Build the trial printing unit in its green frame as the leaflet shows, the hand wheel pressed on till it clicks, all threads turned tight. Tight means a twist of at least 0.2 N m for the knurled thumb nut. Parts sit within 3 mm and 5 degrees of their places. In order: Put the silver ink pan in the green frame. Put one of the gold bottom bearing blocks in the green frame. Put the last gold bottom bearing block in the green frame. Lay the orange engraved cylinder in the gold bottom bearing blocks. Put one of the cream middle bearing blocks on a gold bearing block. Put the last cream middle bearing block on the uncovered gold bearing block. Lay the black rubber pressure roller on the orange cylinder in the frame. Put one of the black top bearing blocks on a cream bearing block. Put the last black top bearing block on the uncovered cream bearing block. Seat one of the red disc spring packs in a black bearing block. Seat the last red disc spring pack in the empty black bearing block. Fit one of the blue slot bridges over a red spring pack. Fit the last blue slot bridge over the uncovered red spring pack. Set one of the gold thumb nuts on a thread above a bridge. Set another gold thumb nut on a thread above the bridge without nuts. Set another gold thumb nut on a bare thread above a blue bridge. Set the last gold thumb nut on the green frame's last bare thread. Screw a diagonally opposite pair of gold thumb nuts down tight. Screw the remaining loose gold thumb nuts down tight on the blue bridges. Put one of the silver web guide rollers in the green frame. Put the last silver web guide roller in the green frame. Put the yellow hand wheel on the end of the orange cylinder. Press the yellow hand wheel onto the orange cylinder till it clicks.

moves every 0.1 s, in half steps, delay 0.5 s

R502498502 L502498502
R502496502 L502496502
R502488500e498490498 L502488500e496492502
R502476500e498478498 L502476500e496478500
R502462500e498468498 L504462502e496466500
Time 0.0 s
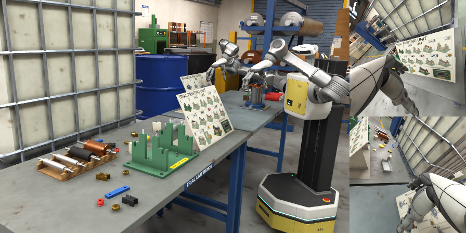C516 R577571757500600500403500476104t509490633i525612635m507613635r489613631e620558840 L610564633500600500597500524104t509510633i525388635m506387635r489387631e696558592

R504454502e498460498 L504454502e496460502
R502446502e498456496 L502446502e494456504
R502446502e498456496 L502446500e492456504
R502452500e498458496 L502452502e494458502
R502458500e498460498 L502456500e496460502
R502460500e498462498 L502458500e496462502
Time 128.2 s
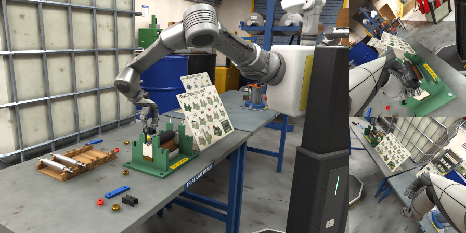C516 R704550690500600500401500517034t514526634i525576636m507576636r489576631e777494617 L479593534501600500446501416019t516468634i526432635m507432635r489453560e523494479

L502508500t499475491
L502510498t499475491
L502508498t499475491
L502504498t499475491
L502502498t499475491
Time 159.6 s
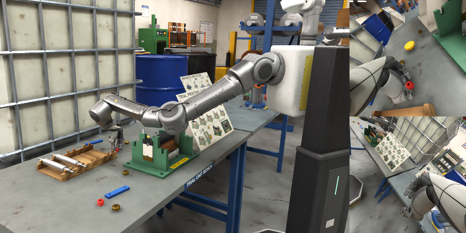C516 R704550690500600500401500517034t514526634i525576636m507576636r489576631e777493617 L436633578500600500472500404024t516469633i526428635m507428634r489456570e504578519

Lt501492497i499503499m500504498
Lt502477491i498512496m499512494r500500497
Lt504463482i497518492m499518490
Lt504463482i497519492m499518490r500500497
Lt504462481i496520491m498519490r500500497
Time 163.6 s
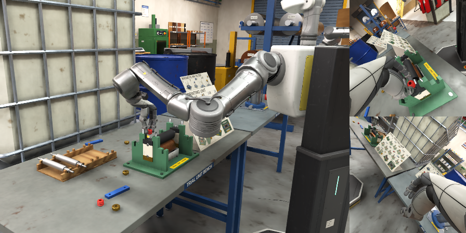C516 R704550690500600500401500517034t514526634i525576636m507576636r489576631e777493617 L478595535503600498447500415007t516464634i526434636m506447631r489453560e529562468

L500498500498502498500t500489496
L500496500496502496500t500490497i498510497
L500498502494502492500t500490497i498511496
L498500502490500490500t501487496i498513496m500502499e478470505
L498502502492500492500t501486496
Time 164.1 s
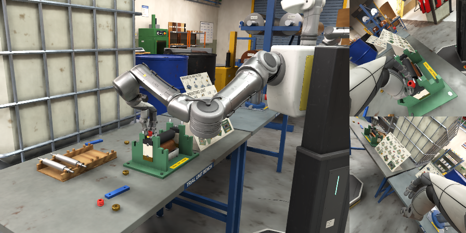C516 R704550690500600500401500517034t514526634i525576636m507576636r489576631e777493617 L478597535503600498447500415006t516464634i526435636m506448630r489453560e529563468

L500500500496500496500t501486496m500503499
Lt501486496
Lt501487497m500502499
Lt501488497i497511496m500501499
L502500498t501490497i497510496m500499500
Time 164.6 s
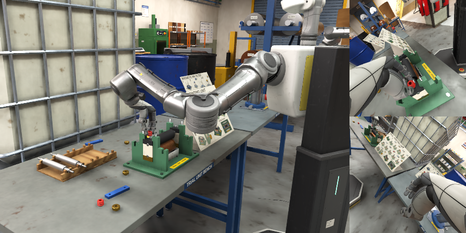C516 R704550690500600500401500517034t514526634i525576636m507576636r489576631e777493617 L478597535509599493446499416006t516464634i526435636m506448630r489453560e526559470

L502504498500500498500t501491498i498509497m500497502
L500506498t501492498i498508498m500496503
L500508500t501492498m500497502
L502510500t501493498i498509497
L500514498t501494498i499508497m500496502
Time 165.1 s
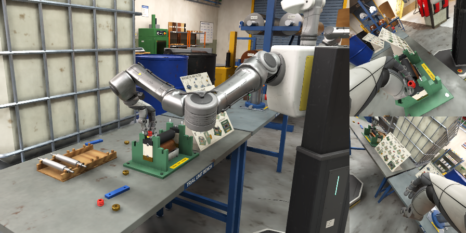C516 R704550690500600500401500517034t514526634i525576636m507576636r489576631e777494617 L478597535510599492446499416006t516464635i526435636m506449630r489453560e525558470

L498514498r500501501
L498512500r500501502
L498512500t501490497i498509497m500498502
L498510500t501485496i497511497m500499502
L498500500t501483495i497512496m500500501r500500499
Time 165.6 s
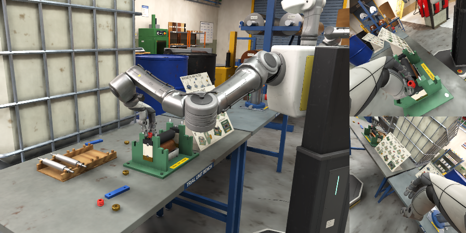C516 R705550690500600500401500517034t514526634i525576636m507576636r489576631e777494617 L478598535511599492446499416007t516464635i526435636m506448630r489453560e525558470

Lt501483495
Lt501484495i498513495
Lt501485495r499499499
Lt501485495
Lt501485495
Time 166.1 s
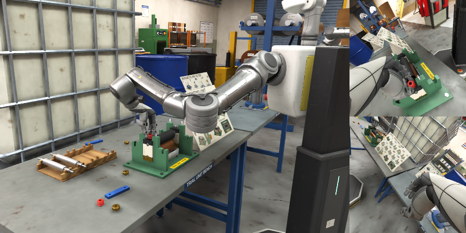C516 R705550690500600500401500517034t514526634i525576636m507576636r489576631e777494617 L478600535510599492446499416006t516464634i526435636m506448629r489454562e525559470

L498500502t501487496i497511496
L498496502t501488496m500499501
L498492500t501488496
L498488500t501489497
L498488502t501489497m500501500
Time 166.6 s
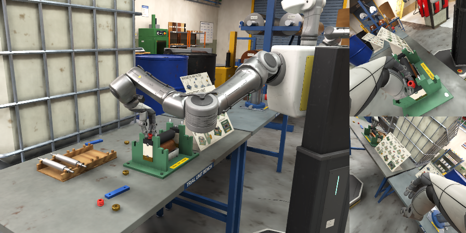C516 R705550690500600500401500517034t514526634i525576636m507576636r489576631e777494617 L478599535511599492446499416006t516464634i527435636m506448630r489453560e525559470

Lt501488497
Lt501487496
Lt501488496
Lt501488497i498511497
L502502498t500489497i498510497
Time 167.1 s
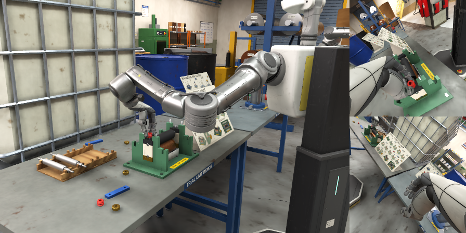C516 R704550690500600500401500517034t514526634i525576636m507576636r489576631e777494617 L478598535511599492446499416007t516464634i526435636m506447630r488453560e525558470

L502504498498498498500t500489497i498511496
L502506498t500490497i498510496
L500508500t500491498i498509497m500498501
L500510498t500491497
L498512498t500489497i498510497
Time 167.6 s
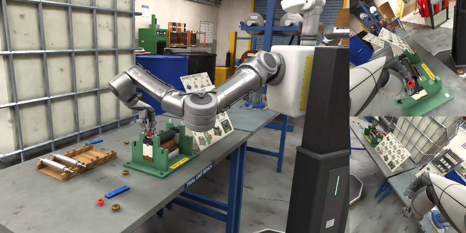C516 R704550690500600500401500517034t514526634i525576636m507576636r489576631e777494617 L478597535511599492446499416006t516464634i526435636m506448630r488453560e524558470

L498514498t501489497m500499502
L498512500t500488497i498511496m500499501
Lt500487496
L498500500t501487496
Lt501487496
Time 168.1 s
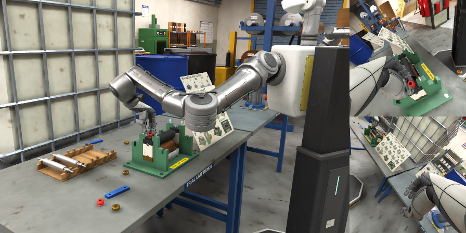C516 R705550690500600500401500517034t514526634i525576636m507576636r489576631e777494617 L478599535512599491446499416007t516464635i526435636m506448629r488453560e524558470

Lt500487496
Lt500488497
Lt500488497
Lt500488497
Lt500488497
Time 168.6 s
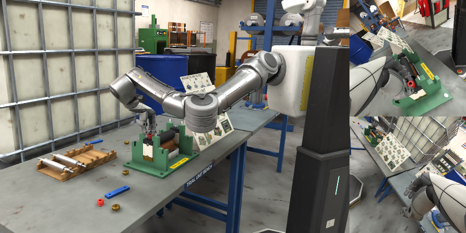C516 R705550690500600500401500517034t514526634i525576636m507576636r489576631e777494617 L478600535511599491446499416006t516464635i526435636m506449629r488453560e525559470

L498498500t500488497m500498502
L498494500t500489497
L498490500t500489497i498510497
L498488500t500490497i499509497m500498502
L498490500t500491498m500497502
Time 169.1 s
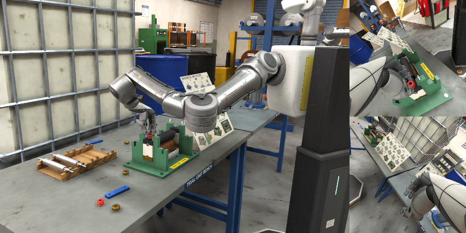C516 R705550690500600500401500517034t514526634i525576636m507576636r489576631e777494617 L478600535512599491446499416006t516464635i526435636m506449629r488453560e525559470

Lt500492498i499508498
Lt500495498i498506498m501495502r501501501
Lt500495498r501501502
L502500500500502500500t500496499m501495503r500501503
L502500500500510500500t500494498m500498501r500501503e492482500
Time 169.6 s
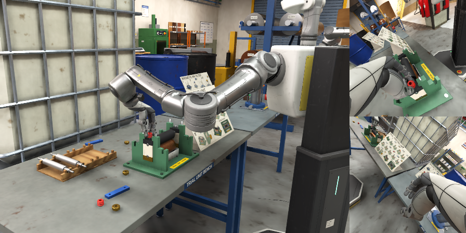C516 R704550690500600500401500517034t514526634i525576636m507576636r489576631e777494617 L478598535512599491446499416007t516464635i526435636m506448631r488453560e524558470

L502500500500520500500t501490498i499508498m500502500r500500501e484464501
L502498502500528500500t501489497m500503499r500500499e478462507
L504498502500534500500t501489497i499509497m500503498r500499497e474462513
L504500502500536500500t501490497i498508497e474456513
L504500500500534500500t501491498m500502499
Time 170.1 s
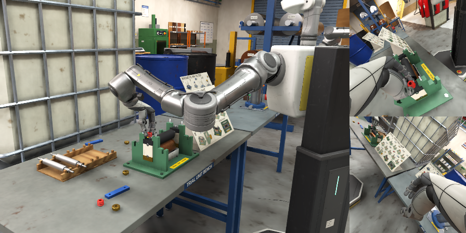C516 R704550690500600500401500517034t514526634i525576636m507576636r489576631e777494617 L478598535512599491445499416009t516465635i526435636m507445632r489454563e524558471

L502502500500522500500t501490497
L502506500t501489497i498509497m499502499
L502508498500502500500t501491498i499508498m500501500
L502510498t501491498
L500508498t501491498m500501500
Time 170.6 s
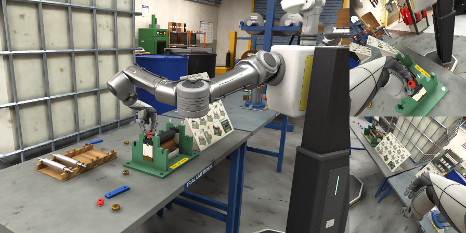C516 R704550690500600500401500517034t514526634i525576636m507576636r489576631e777494617 L478598536509599488425499434008t516464635i526435636m507446631r489454561e519548473

L500508500t501491497m499500500
Lt501492498m500499501
L500502500t501493498i498507498m500498501
Lt501493498m500501500e500492498
Lt501493498
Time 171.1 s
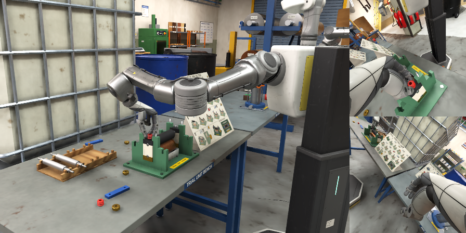C516 R704550690500600500401500517034t514526634i525576636m507576636r489576631e777493617 L478600536508599488420499440008t516464635i527435636m507446631r489454561e517547474

hold
Lt501494498i499506498
Lt500498500i500502500m500501500
Lt500501500i500499500m500499500
hold
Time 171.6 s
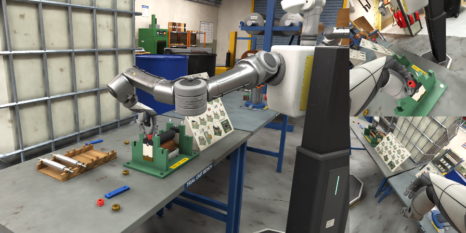C516 R704550690500600500401500517034t514526634i525576636m507576636r489576631e777494617 L478601536508599488420499440008t516464635i526434636m506444632r489454561e517547474

Li500499500m500498500
Lt500501500i500499500
Lt500503500i500497500m500497500
Lt499507500i499494499m500490501r500501503
Lt499508500i499493499m500486502r500501505
Lt499505500i499495499m500488502r500503507
Lt500501500i500498500m501493502r500502507
Lm501497501
L502498498i500501500r500500503
L502488498m500499500
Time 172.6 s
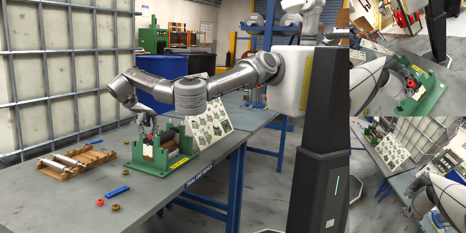C516 R704550690500600500401500517034t514526634i525576636m507576636r489576631e777494617 L478601536508599488420499439021t515470635i526429636m506437633r489454562e517547474

L502474496r500500501e498474496
L500456494502494502500e502454488
L496444490502486502500m500499500e507456484
L489452472502472502500t499504500i500496500m500496500
L482470449504460502500
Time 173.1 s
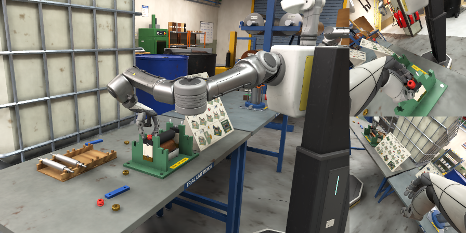C516 R704550690500600500401500517034t514526634i525576636m507576636r489576631e777494617 L478601536508599488420499439030t515472635i526426636m507427635r489457570e517547474

L469494421504452504500
L457512399504448504500
L452524384504448504500e547518466
L448532378502450504500e541514473
L448538376500454506500e527514483
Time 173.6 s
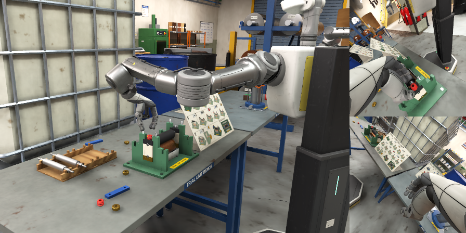C516 R704550690500600500401500517034t514526634i525576636m507576636r489576631e777494617 L477590532508599490430499429033t515474635i526425636m507424635r489457571e519540471

L448542376500456506500e520518491
L450546378500456506500e510518496
L450548380500454506500
L452556384498452506500
L453560392496450508500
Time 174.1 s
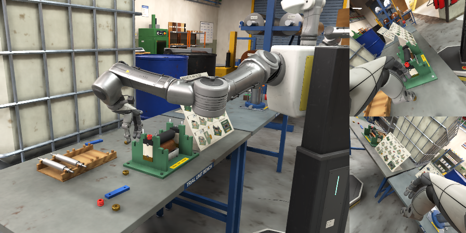C516 R704550690500600500401500517034t514526634i525576636m507576636r489576631e777494617 L464595506508600498467500406038t514476635i526422636m507423635r489457571e530544461

L463564411496450508500
L472560431496452508500
L481546455496462506500
L491530476498474506500
L496514492498486504500
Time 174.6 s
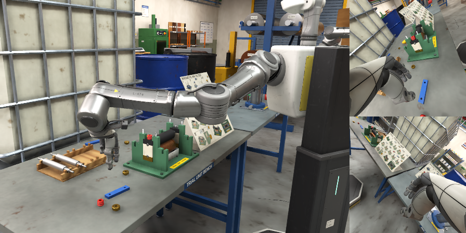C516 R704550690500600500401500517034t514526634i525576636m507576636r489576631e777494617 L451607476505600502508501400038t514476635i526422636m507423635r489457571e532550462

hold
hold
hold
hold
hold
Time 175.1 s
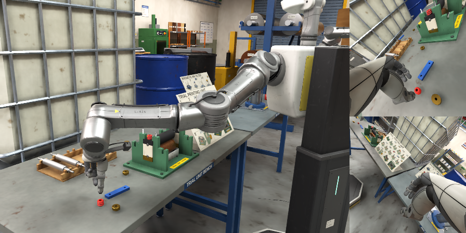C516 R704550690500600500401500517034t514526634i525576636m507576636r489576631e777494617 L445619463500600501540501408038t514476635i526422636m507423635r489457571e532556463

L500498502
hold
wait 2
L502508500
L502520500
L504536500
